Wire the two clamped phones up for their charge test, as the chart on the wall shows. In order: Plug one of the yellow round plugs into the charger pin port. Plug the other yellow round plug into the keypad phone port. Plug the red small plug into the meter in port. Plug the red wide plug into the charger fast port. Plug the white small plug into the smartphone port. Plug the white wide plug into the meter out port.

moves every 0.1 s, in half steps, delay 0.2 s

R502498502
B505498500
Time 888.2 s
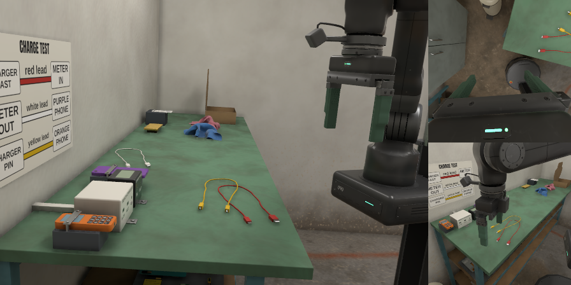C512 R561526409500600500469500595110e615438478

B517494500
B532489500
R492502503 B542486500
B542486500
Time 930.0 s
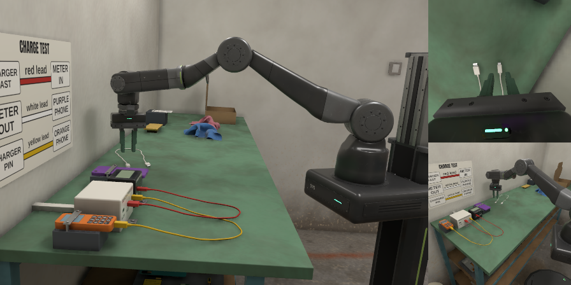C512 R433578563501600500407501463025e517493536

R502496496
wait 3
R502518500
R502540502500502502500
R502552504
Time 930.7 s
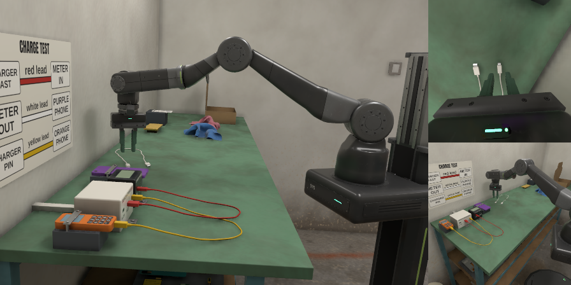C512 R433578563501600500407501463025e517493535

R502548504
R502536500
R502524498
R502508498
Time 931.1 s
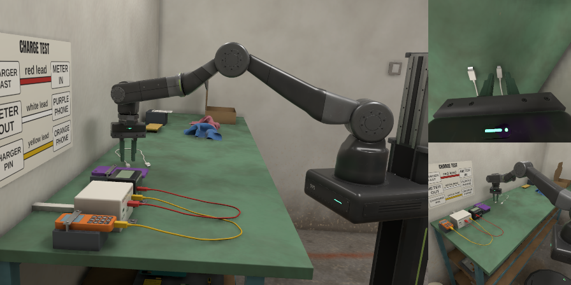C512 R432588563500600500407500464025e515497536

hold
hold
R504498498500500500475
hold
R502498500
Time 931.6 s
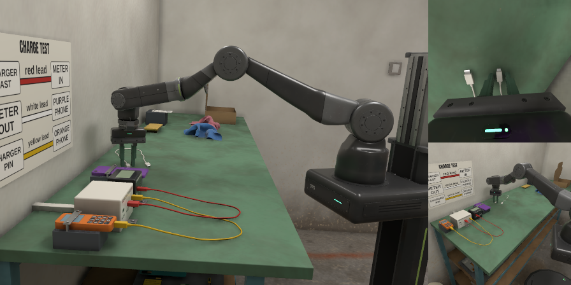C512 R432591563500600500407500464025e515499536

hold
hold
hold
hold
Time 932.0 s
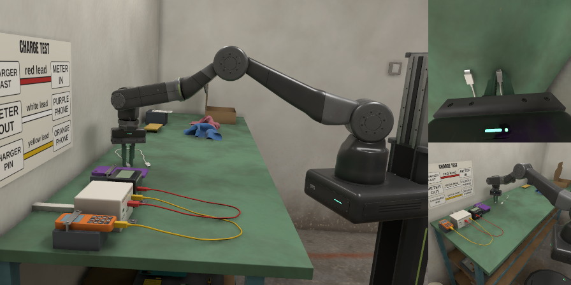C512 R432591564500600500407500464012e515499536

hold
R506474499
R512448495500504500500
R531430485500516500500
R555432469500530500500
R576452453500546500500
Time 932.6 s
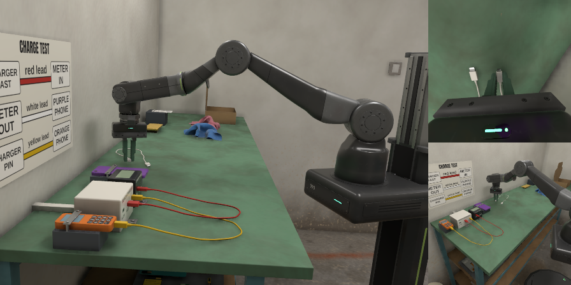C512 R434585563500600500406500467012e516495536

R592478440500560498500
R596494434500566498500
R596496434500566498500
R596496434500568500500
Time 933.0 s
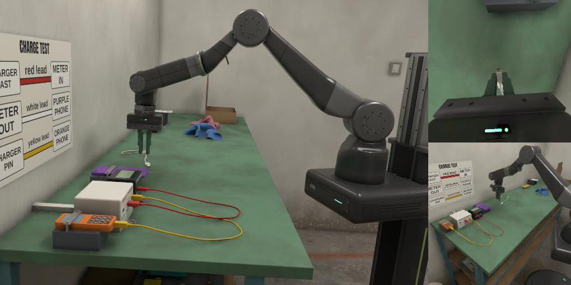C512 R450577553500600500400500503012e526474531

R594498434500568500500
R580498435498568498500
R560498435498568498500
R538498435500568498500
